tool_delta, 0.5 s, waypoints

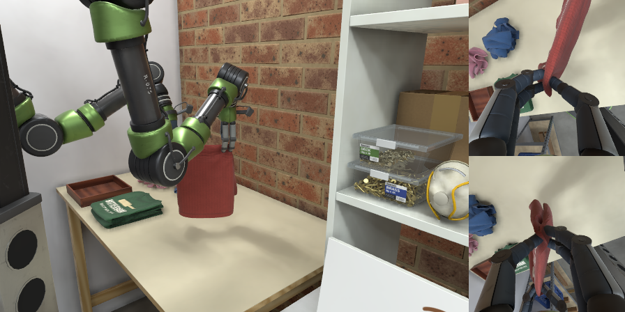R -26 275 1085, -1 100 6, 25 6 -97, 0, tips 0 -14 144, 12 3 146, -12 3 146. L -177 275 1079, 23 92 33, 31 25 -92, 2, tips 0 10 144, 12 -10 146, -12 -8 146. Base. Camera 587, 0 27 96, 100 0 0

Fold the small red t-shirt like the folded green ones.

R482562496496501534500t500529483i500476486m500475485 L500516496517515536498t500470481i500523488m500524487 B500500500
